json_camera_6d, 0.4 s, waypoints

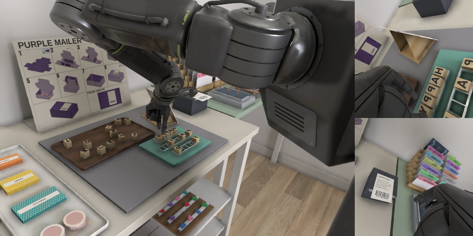R 231 -197 975, -9 90 43, -37 -43 82, 81, tips 13 -10 103, 18 89 104, 3 90 105, -11 90 102, -24 88 86. L -52 32 856, -3 96 27, 39 26 -88, 13, tips 13 -21 104, 13 -58 105, 5 -36 61, -9 -34 55, -18 -33 49. Base. Camera 1275, 9 -90 -43
{"right": {"position": [0.231, -0.197, 0.975], "rotation": [-0.924, 0.089, -0.371, -0.372, -0.430, 0.823], "gripper": 0.081, "thumb": [0.013, -0.010, 0.103], "index": [0.018, 0.089, 0.104], "middle": [0.003, 0.090, 0.105], "ring": [-0.011, 0.090, 0.102], "little": [-0.024, 0.088, 0.086]}, "left": {"position": [-0.052, 0.032, 0.856], "rotation": [0.919, -0.080, 0.385, 0.392, 0.262, -0.882], "gripper": 0.013, "thumb": [0.013, -0.021, 0.104], "index": [0.013, -0.058, 0.105], "middle": [0.005, -0.036, 0.061], "ring": [-0.009, -0.034, 0.055], "little": [-0.018, -0.033, 0.049]}, "base": [0.000, 0.000, 0.000]}

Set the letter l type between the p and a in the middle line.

{"right": {"position": [0.231, -0.197, 0.975], "rotation": [-0.925, 0.089, -0.371, -0.371, -0.431, 0.823], "gripper": 0.081, "thumb": [0.013, -0.010, 0.103], "index": [0.018, 0.089, 0.104], "middle": [0.003, 0.090, 0.105], "ring": [-0.011, 0.090, 0.102], "little": [-0.024, 0.088, 0.086]}, "left": {"position": [-0.167, 0.050, 0.799], "rotation": [0.972, 0.172, -0.160, -0.204, 0.277, -0.939], "gripper": 0.013, "thumb": [0.012, -0.021, 0.104], "index": [0.013, -0.058, 0.105], "middle": [0.005, -0.036, 0.062], "ring": [-0.009, -0.034, 0.055], "little": [-0.017, -0.033, 0.050]}, "base": [0.000, 0.000, 0.000]}
